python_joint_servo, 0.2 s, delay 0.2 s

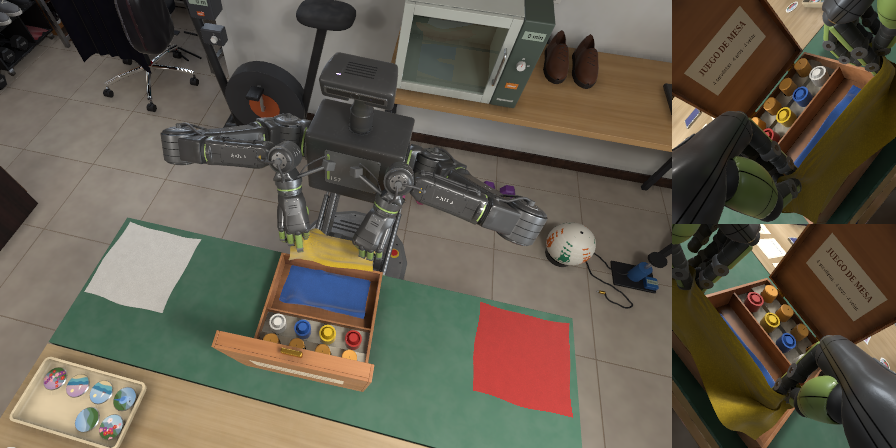R joints 116 41 -78 129 92 -83 67, 347 -62 958, -4 0 -100, 90 44 -3, 0, tips 6 57 119, 22 50 126, 4 77 124, -13 58 122, -28 59 110. L joints 119 46 -78 133 94 -88 74, 340 101 960, -4 -1 -100, -96 27 4, 0, tips 17 -34 123, 21 -46 124, 4 -43 124, -13 -47 122, -28 -49 109. Torso joints 228. Base. Camera 844 170 1864, -52 -15 -84, -29 96 1
right.servo_j([2.025, 0.708, -1.364, 2.251, 1.608, -1.457, 1.162])
right.gripper.move(0.000)
right.move_thumb(0.006, 0.057, 0.119)
right.move_index(0.022, 0.050, 0.126)
right.move_middle(0.004, 0.077, 0.124)
right.move_ring(-0.013, 0.058, 0.122)
right.move_little(-0.028, 0.059, 0.110)
left.servo_j([2.074, 0.802, -1.370, 2.315, 1.635, -1.543, 1.293])
left.gripper.move(0.000)
left.move_thumb(0.017, -0.034, 0.123)
left.move_index(0.021, -0.046, 0.124)
left.move_middle(0.004, -0.043, 0.124)
left.move_ring(-0.013, -0.047, 0.122)
left.move_little(-0.028, -0.049, 0.109)
torso.move(0.228)
base.move(0.000, 0.000, 0.000)

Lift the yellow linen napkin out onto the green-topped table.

right.servo_j([2.023, 0.728, -1.367, 2.356, 1.681, -1.449, 1.249])
right.move_thumb(0.018, 0.079, 0.108)
right.move_index(0.019, 0.029, 0.115)
right.move_middle(0.004, 0.073, 0.123)
left.servo_j([2.056, 0.808, -1.355, 2.414, 1.710, -1.534, 1.398])
left.move_thumb(0.018, -0.061, 0.111)
left.move_index(0.018, -0.029, 0.116)
left.move_middle(0.005, -0.038, 0.120)
torso.move(0.229)
